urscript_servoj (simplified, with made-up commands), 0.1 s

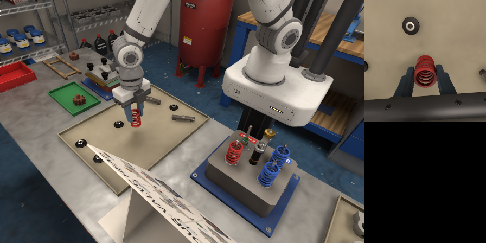R joints 28 39 110 0 31 62, 505 -240 82, 0 0 -100, -100 1 0, 35. Torso joints 544. Base. Camera 841 207 570, -59 -44 -68, -64 77 6
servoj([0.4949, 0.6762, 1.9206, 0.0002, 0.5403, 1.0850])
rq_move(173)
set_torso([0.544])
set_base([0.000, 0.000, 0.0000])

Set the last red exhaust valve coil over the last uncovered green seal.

servoj([0.4418, 0.5750, 2.0096, -0.0007, 0.5550, 1.1392])
rq_move(255)
